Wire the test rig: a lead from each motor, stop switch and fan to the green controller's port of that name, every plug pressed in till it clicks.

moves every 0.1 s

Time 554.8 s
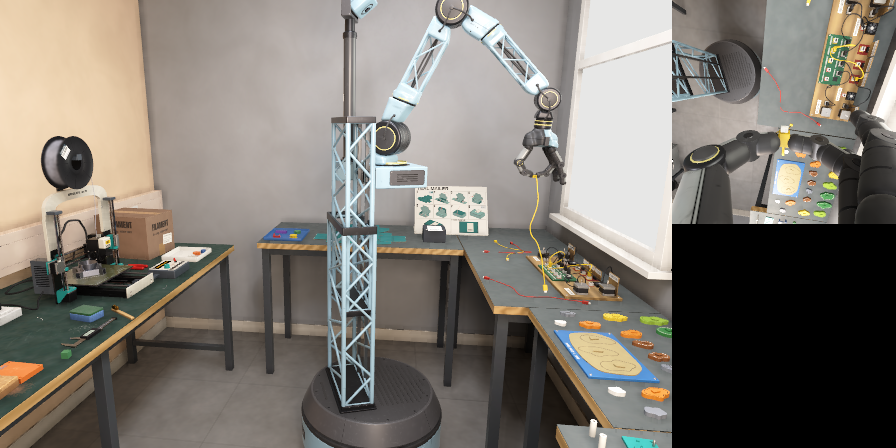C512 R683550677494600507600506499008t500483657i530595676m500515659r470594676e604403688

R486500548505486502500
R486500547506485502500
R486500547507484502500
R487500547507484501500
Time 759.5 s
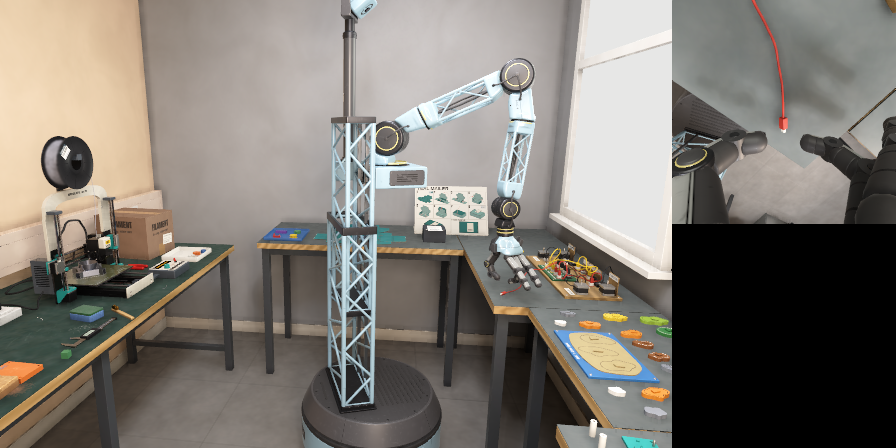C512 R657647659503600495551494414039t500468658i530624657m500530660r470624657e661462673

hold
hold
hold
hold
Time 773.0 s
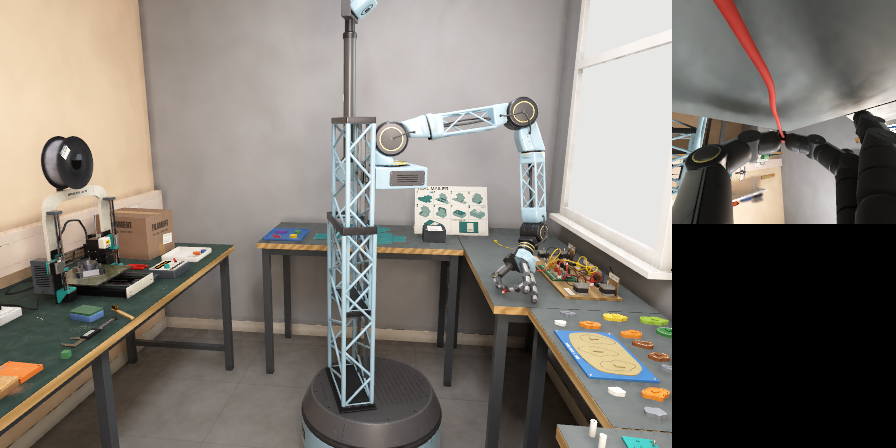C512 R657653650446567449560488421004t500484659i530599675m500511661r470593677e676492701

R497503482500507500500
R498505490
R505507501
R512507509
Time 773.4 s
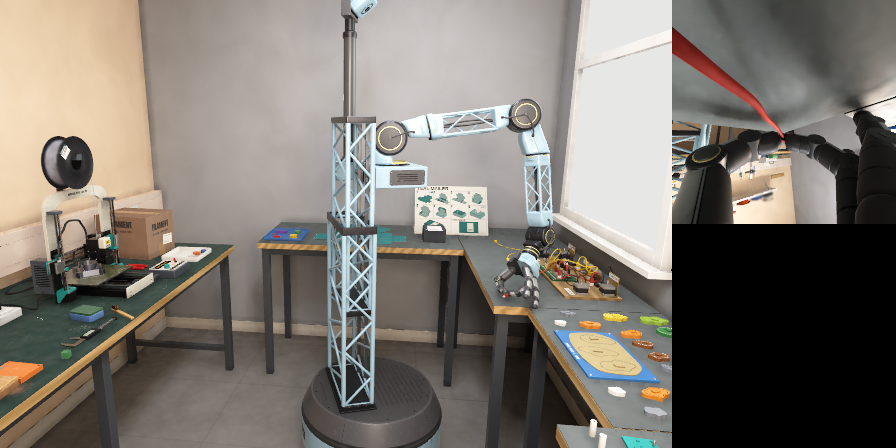C512 R657654646443567453554488417004t500484658i530599675m500512661r470594676e676495694

R514508511t500511492m500484490
R511509509t500513491m500481488r500501500
R508509507t500515490i500498501m500478486
R506508505t500512492i500498501m500482489
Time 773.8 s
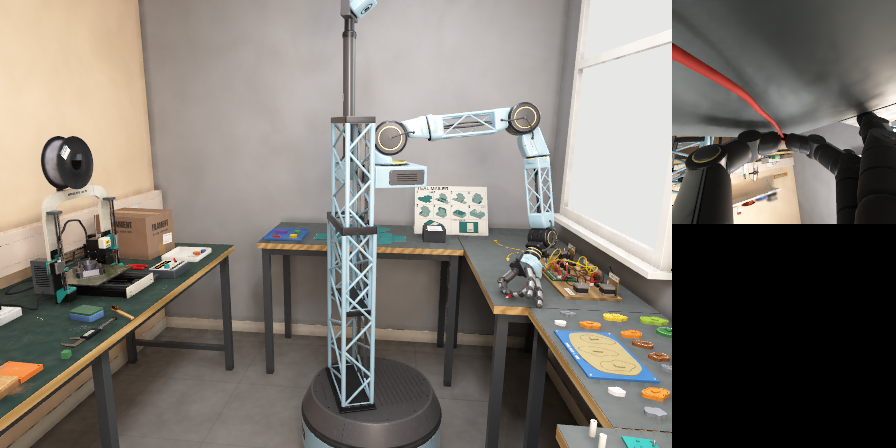C512 R661656649443567452552484416004t500484658i530603673m500512661r470595676e677498698

Rt500504498i500498501m500494497r500499500
Rt500499500i500498501m500501500
R503505502
Rt500498500
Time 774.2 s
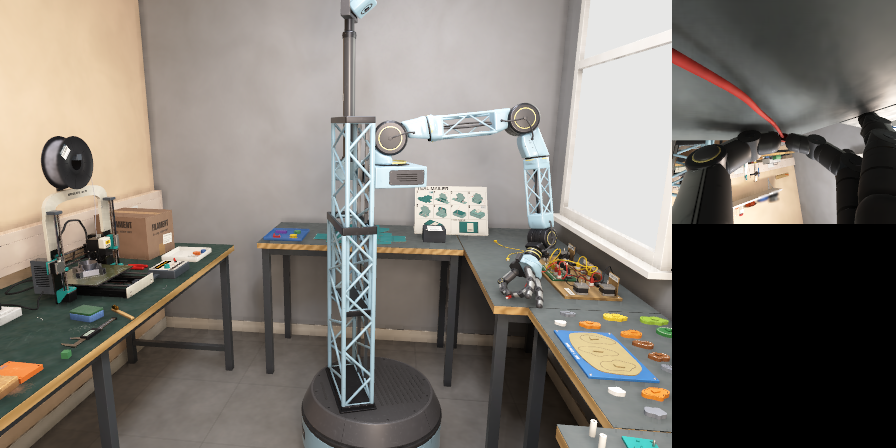C512 R661657649443567451552483416005t500484658i530604672m500512661r470594676e677498699

Rm500502500
Rt500496500m500504500
Rt500494500i500505497m500507500r500510495
Rt500496500i500507496r500516491
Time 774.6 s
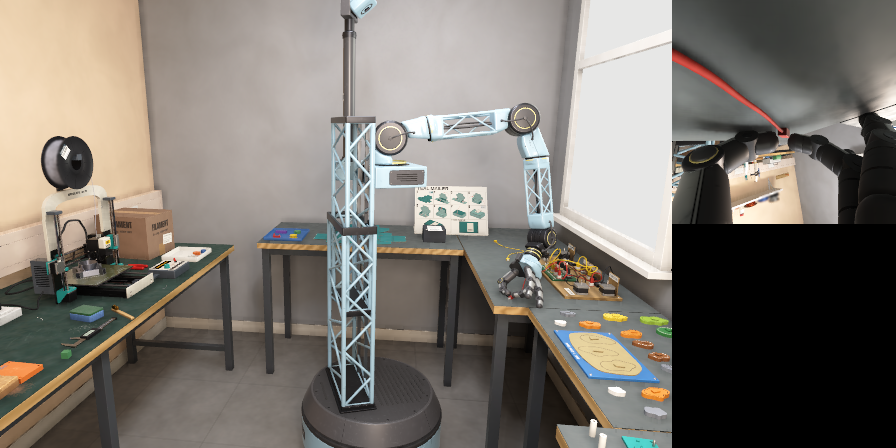C512 R661657649443567451551482416012t500480658i530604672m500516661r470596675e677498699

Ri500516488r500521488
Rt500500499i500516487r500516490
R501502500i500515487r500511492
Ri500513489m500500499r500509493
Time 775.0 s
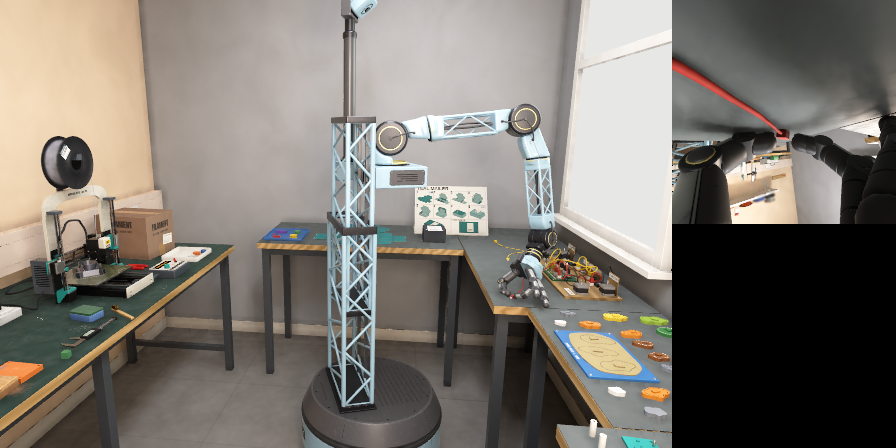C512 R662658649443567452554486417017t500479657i530623658m500519661r470617663e677499697

Ri500503497
Rt500500501i500498502
R500498500r500502499
R500495500
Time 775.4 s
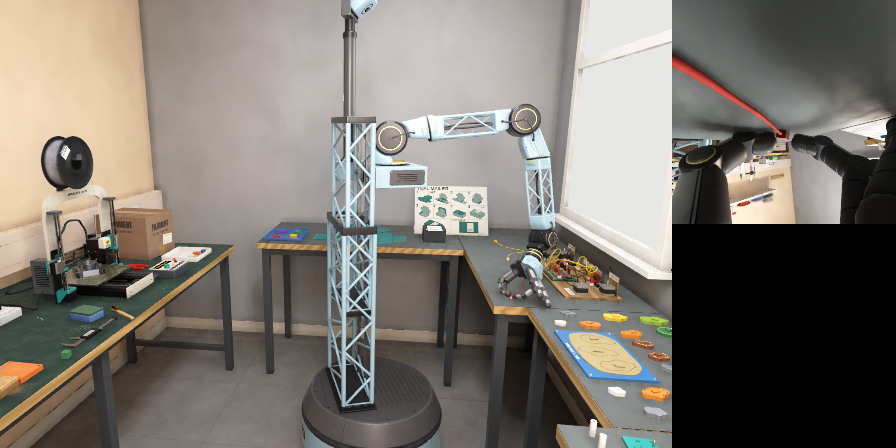C512 R662658649443567452555488417017t500479658i530625656m500519660r470625657e677498697

R501491501
R502489501
R501493501r500502498
Rr500502498
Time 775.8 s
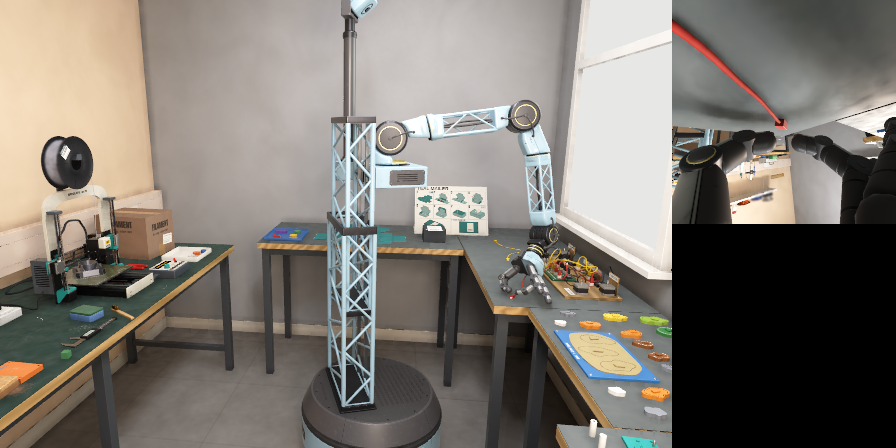C512 R663654650443567452555488417017t500479658i530625657m500519660r470623658e677495697

hold
hold
R503501503500493499500e500496509
R506502506501485498500r500503497
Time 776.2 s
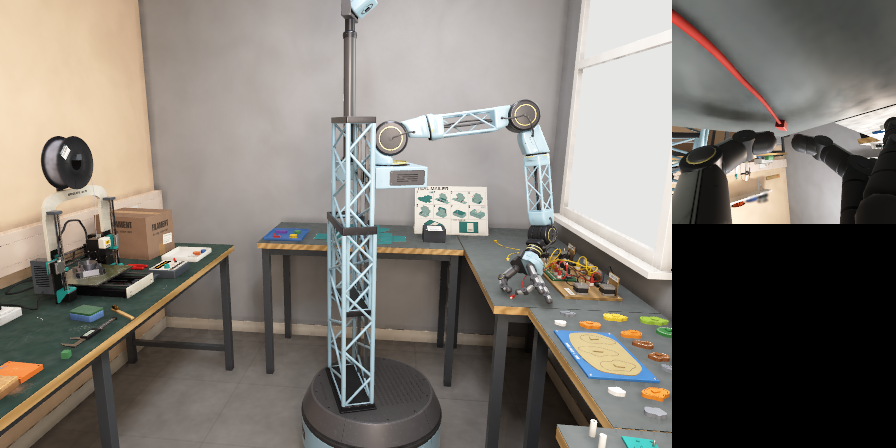C512 R663655650447568449560488421017t500479658i530625657m500519660r470623659e677495698

R508502508500479499500
R507503507498478499500
R505507506498483500500
R503510503499490500500
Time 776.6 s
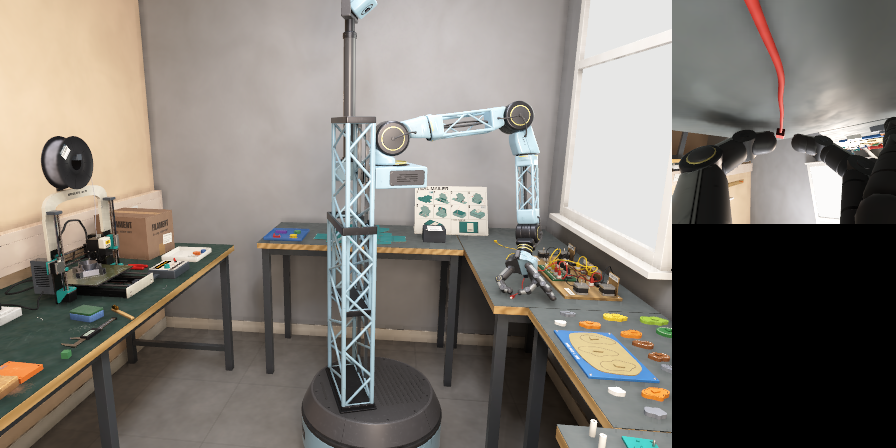C512 R666657653463567436579487440017t500479658i530625657m500519660r470622659e677496716

R501508500
hold
hold
R499500499m500499500
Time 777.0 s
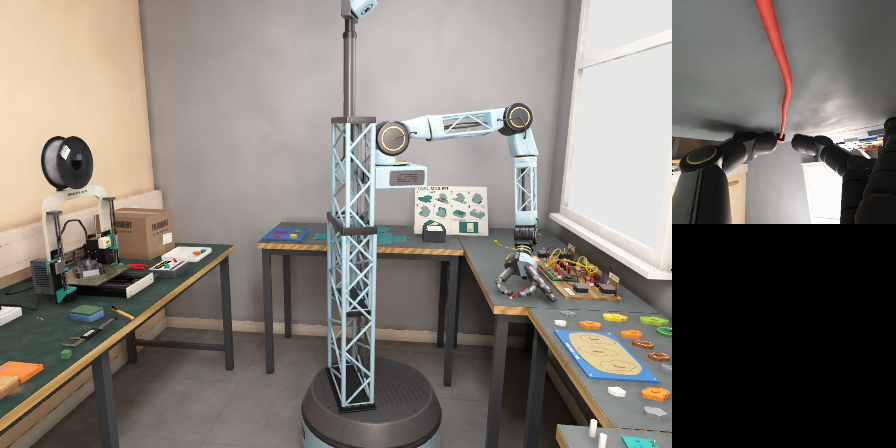C512 R666658653464567435580487442016t500479658i530625657m500519660r470622659e677498718

R498500498
hold
R499501499
R499502499t500501500m500499500r500502498
Rt500504500m500495500
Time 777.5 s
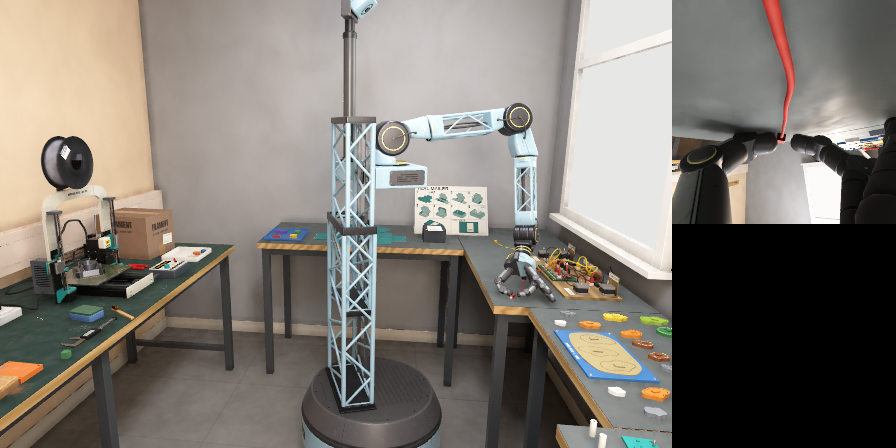C512 R666658652464567435580486441014t500480657i530625657m500518660r470622660e677498718

hold
Rt500504501m500495500
Rt500503501m500495500
Rt500503501m500495500
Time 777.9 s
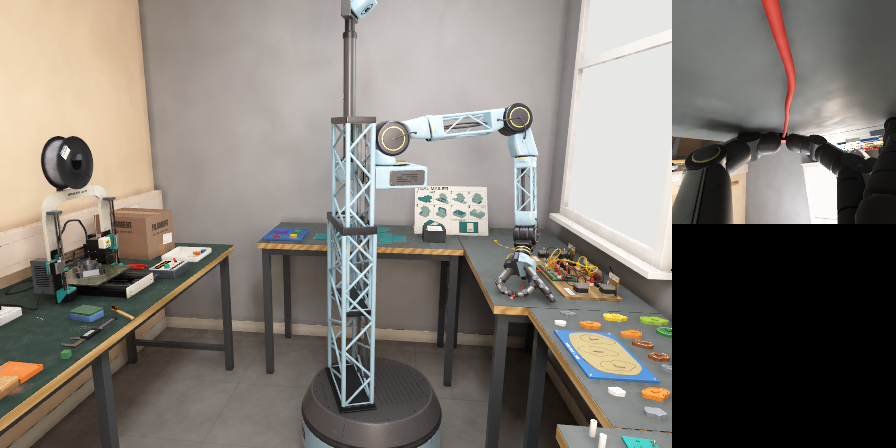C512 R666658652464567435580487441005t500484657i530625657m500512660r470621660e677498718

Rt500503500m500499500
Rt500505497i500497503m500490494r500502498
Rt500511493i500494505m500480486r500498501
Rt500516489i500493506m500472479r500494504
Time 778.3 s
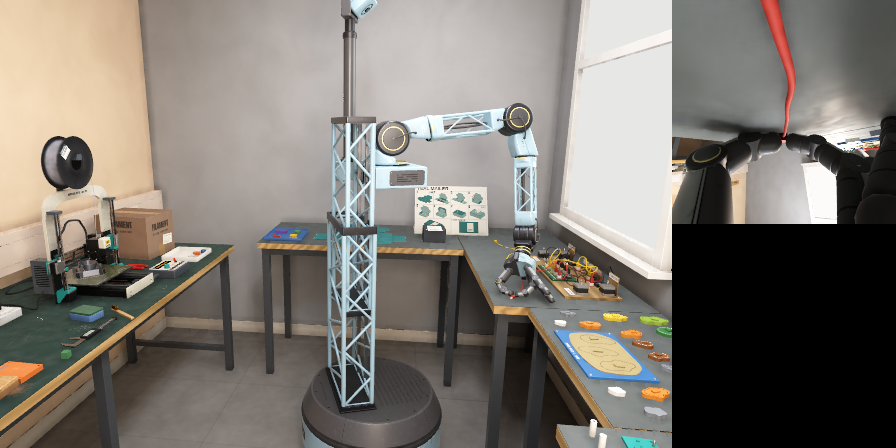C512 R666658652464567435580486441004t500485658i530621660m500512660r470617663e677498718

Ri500492506r500493505
Rt500518489i500492506m500470479r500495503
R500500499i500492506m500471479r500498501
R500498499t500518488i500492506r500501499
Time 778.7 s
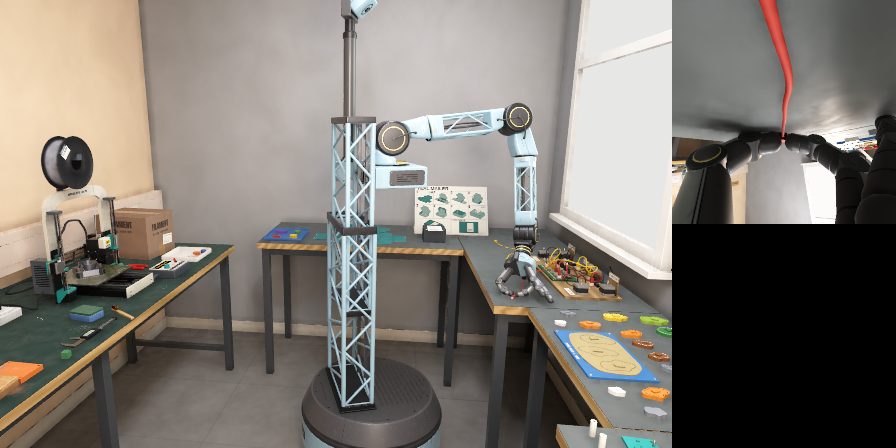C512 R666658652465567435580486442003t500484659i530617663m500511660r470604672e677498719

R499494500
R499488500t500519486i500492505r500504497
R499484500t500518487i500492505m500474482r500504497
R500488500t500515489i500492505m500480487r500503498
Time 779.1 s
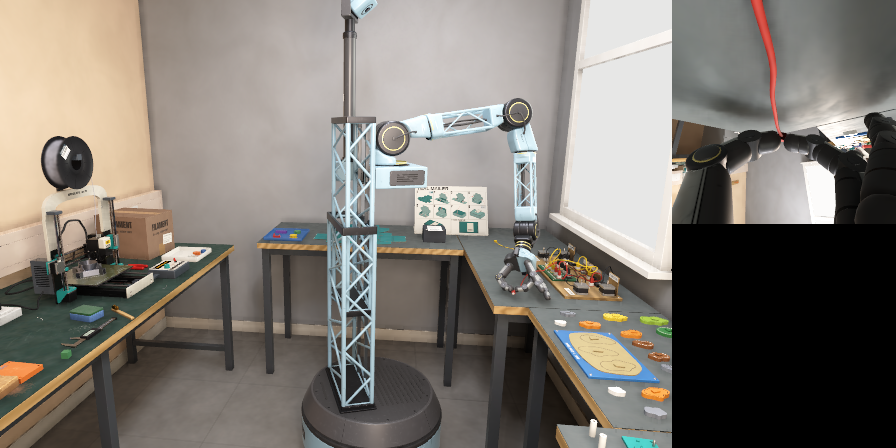C512 R666653652464567435580486442001t500483661i530608669m500507657r470602674e677493719

Rt500512491i500492505m500485492r500502499e500497497
Rt500511493i500492505m500493499r500504498
Ri500491504m500492498r500506496
Rt500511493i500495502m500491497r500506496
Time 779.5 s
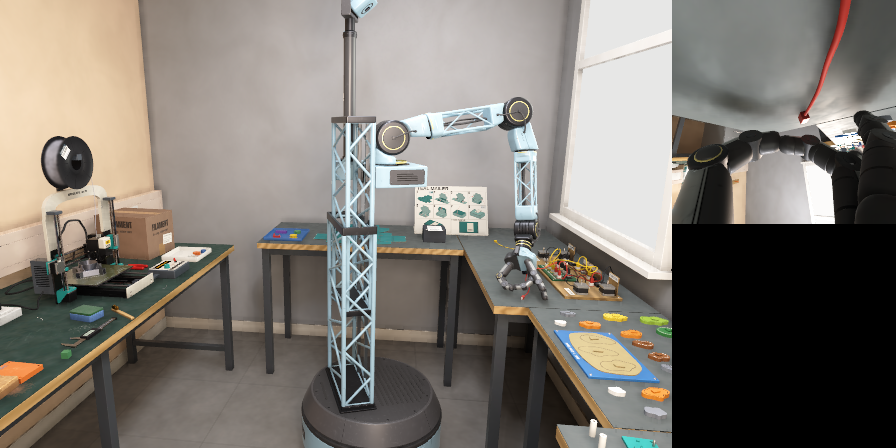C512 R666652652464567435580486441000t500485659i530597675m500504655r470604673e677492718

Rt500512492i500499500m500490496r500506496
Ri500504498m500489496r500507495
Rt500513492i500506497r500507495
Rt500512492i500501500m500490496r500504497
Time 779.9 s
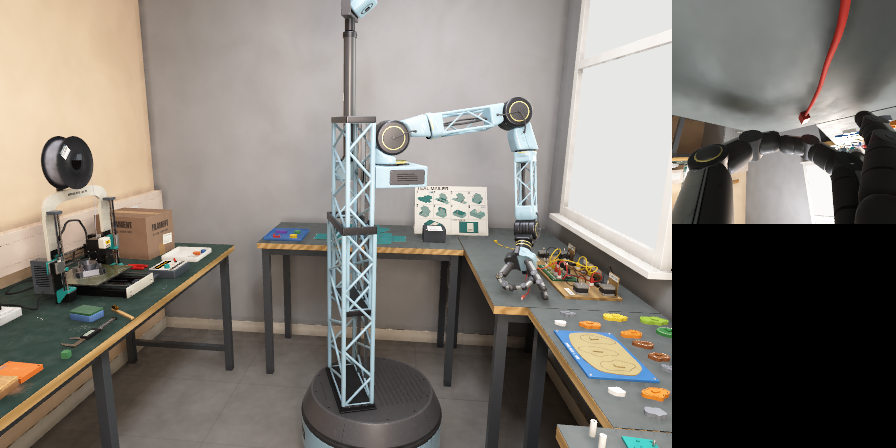C512 R666652652464567435580486441000t500485660i530601673m500503656r470606671e677492718

Rt500508494i500491504m500496499r500498501
Rt500504497i500491504m500501502r500496502
Rt500503497i500497501m500503503r500504497
Rt500502497i500508496r500511493
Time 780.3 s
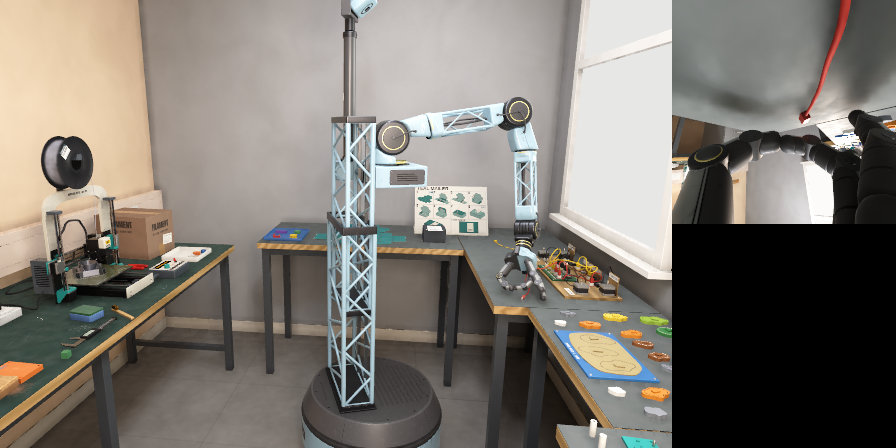C512 R666652652464567435580486441000t500486659i530594676m500505657r470600675e677492718

Ri500512494r500515490
Ri500512494r500513491
Ri500508496
Ri500505497r500507495
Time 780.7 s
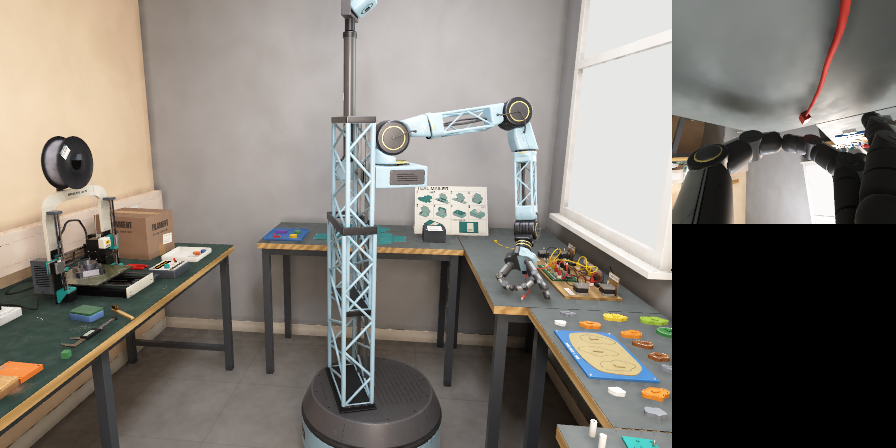C512 R666652652464567435580486441000t500486658i530607670m500507658r470610669e677492718

Rt500502499i500503498r500506495
hold
Ri500502499r500504497
R502497498499498497500t500501499i500502499
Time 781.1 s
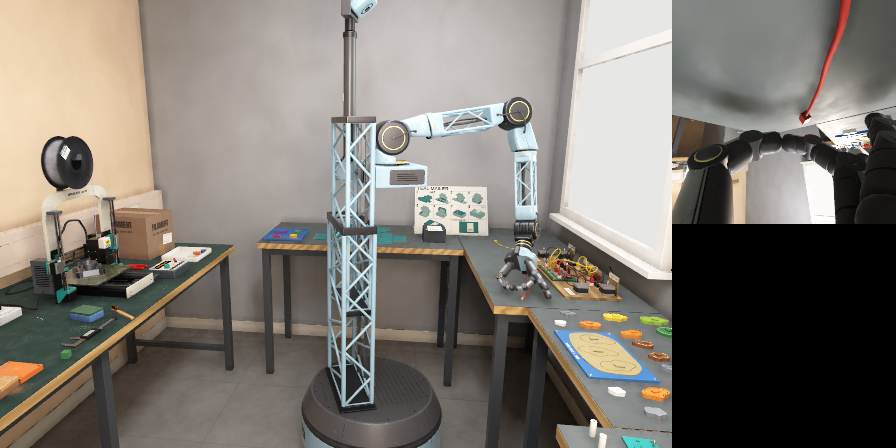C512 R666652652465567435580486442000t500486658i530610668m500507658r470613667e677492718

R507490493499496492500t500497500i500507495m500505501
R510486492505495488500t500493500i500512491m500511501r500505496
R509486491516496486500t500492500i500513490m500513501r500505496e491459488
R506489492523497487500m500509501r500505496e490456465
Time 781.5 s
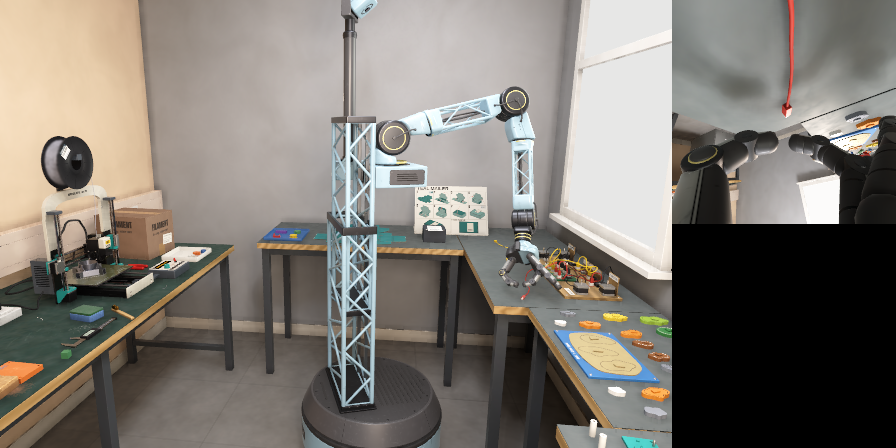C512 R670647649481580444580480444014t500480658i530623659m500518660r470618663e674483721

R504493493522498491500r500505496e490464460
R503497497518499494500r500505495
R503499499515500495500t500501500m500499500r500504496
R503499497515500495500t500501500m500499500r500505496e489481446
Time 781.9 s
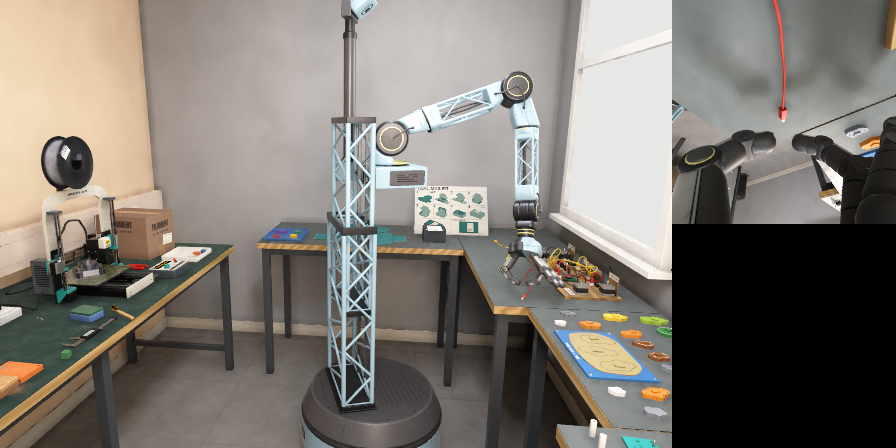C512 R672646648489593466580488441018t500478658i530624657m500519660r470620661e670470703

R502500496514500495500
R501502498512500496500r500504496
R500503498511500497500r500501499
R499503497510500497500
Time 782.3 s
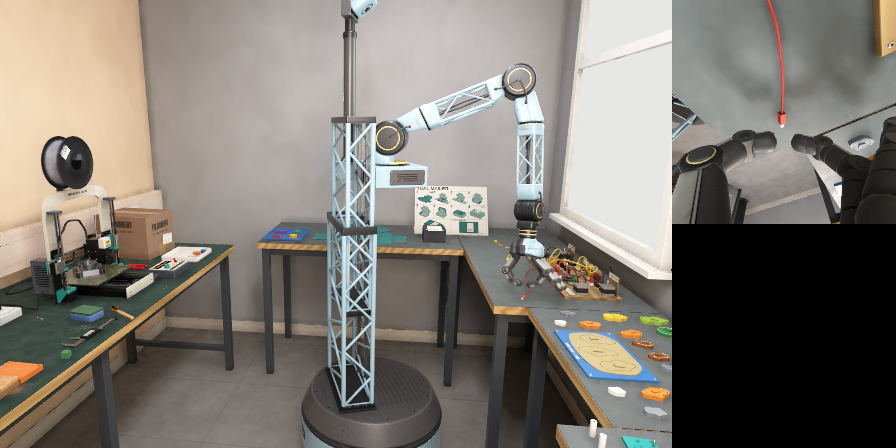C512 R672647648494598482580494440017t500479658i530624657m500519660r470625657e665465680

R499503498510500497500
R500504499510500497500e475499440
R500508498510500497500e475506442
R500511498509500497500
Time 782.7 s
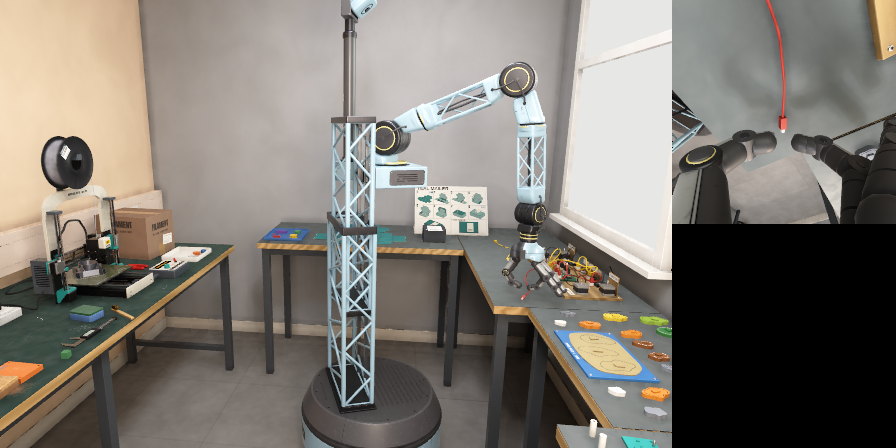C512 R672650647498600496580499440017t500479658i530624657m500519660r470625657e656466658

R500508500
hold
hold
hold
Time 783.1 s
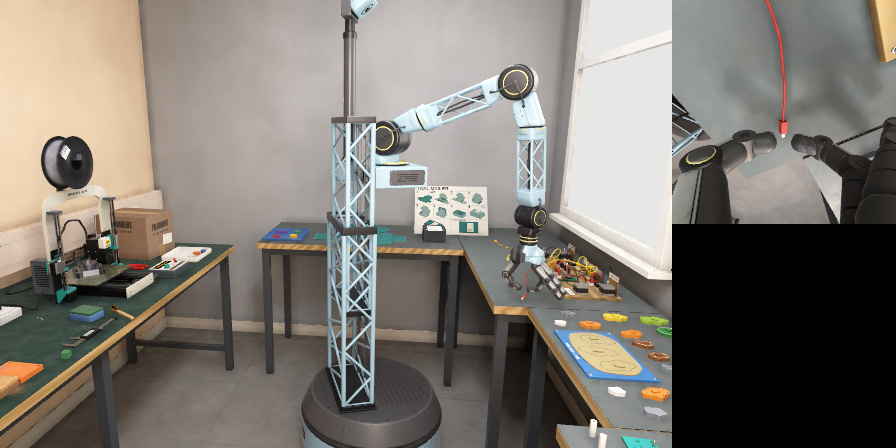C512 R672651648499600499580500439017t500479658i530624657m500519660r470625657e653468651

R500510501500498500500t500499500m500501500
R501520503500497500500
R502523503
R501518501
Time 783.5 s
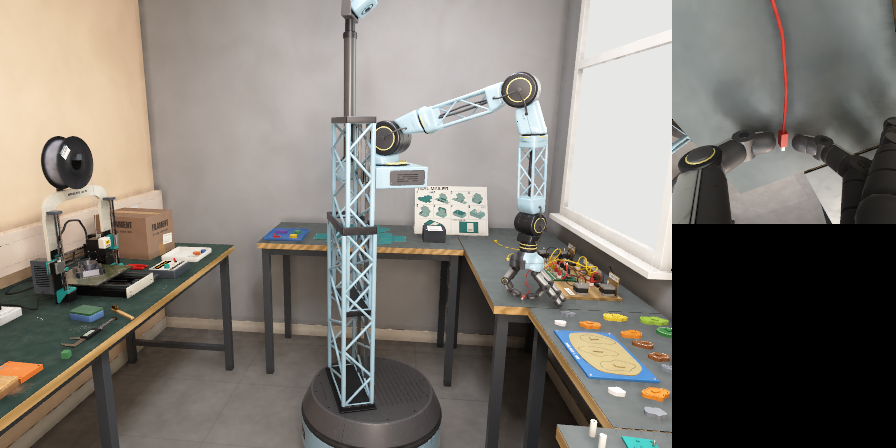C512 R673659649499600499581500442018t500478658i530624657m500520660r470625657e657474652

R499509500
hold
Rt500503501m500497501
Rt500504501m500496501
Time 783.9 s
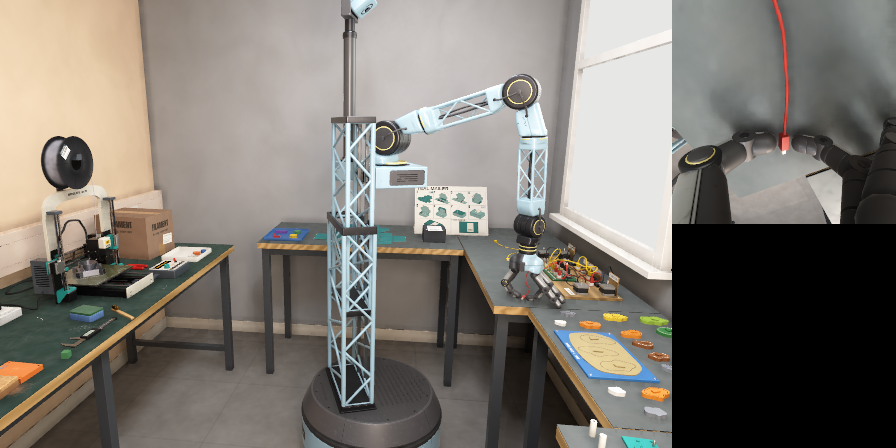C512 R672660649499600499581500442015t500480657i530624657m500518659r470625657e658475653

Rm500496501
Rt500503501m500496501
Rt500503501m500496501
Rt500503501m500496501
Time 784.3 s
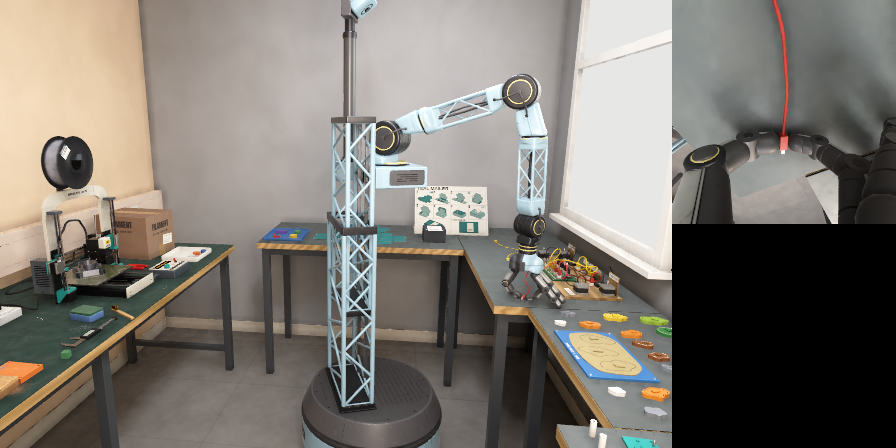C512 R673660649500600499581500442008t500483658i530624657m500514660r470625657e658475653

Rt500499500m500498499r500499501
Rt500502498i500496503m500494496r500495504
R500503500t500505497i500493506m500490494r500493506
Rt500505497i500493506m500490495r500493506
